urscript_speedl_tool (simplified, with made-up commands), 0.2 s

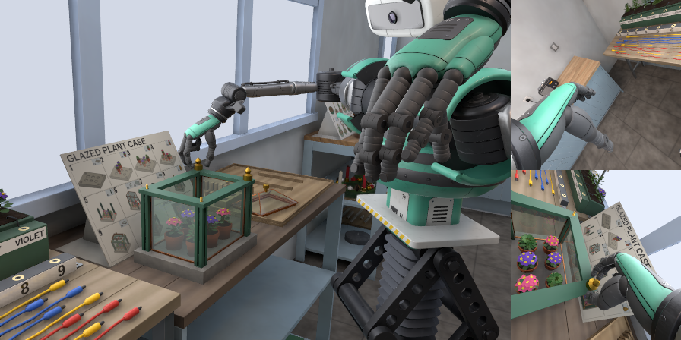R -144 336 1280, 1 100 2, -93 1 -38, 31, tips 15 24 124, 24 70 125, 6 70 125, -10 40 65, -21 39 59. L 151 99 438, 0 100 -1, 82 0 58, 96, tips 15 12 123, 21 -106 124, 4 -106 125, -13 -107 122, -28 -104 102. Base. Camera 550, 1 26 96, 100 -5 0

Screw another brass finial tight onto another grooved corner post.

right: speedl(in_tool([0.000, 0.003, 0.002, -0.03, -0.02, -1.69]), a=5)
right: rq_move(170)
right: set_thumb([0.000, 0.000, 0.000])
right: set_index([0.000, 0.000, 0.000])
right: set_middle([0.000, 0.000, 0.000])
right: set_ring([0.000, 0.000, 0.000])
right: set_little([0.000, 0.000, 0.000])
left: speedl(in_tool([0.000, 0.000, 0.000, 0.00, 0.00, 0.00]), a=5)
left: rq_move(0)
left: set_thumb([0.000, 0.000, 0.000])
left: set_index([0.000, 0.000, 0.000])
left: set_middle([0.000, 0.000, 0.000])
left: set_ring([0.000, 0.000, 0.000])
left: set_little([0.000, 0.000, 0.000])
set_base([0.000, 0.000, 0.00])
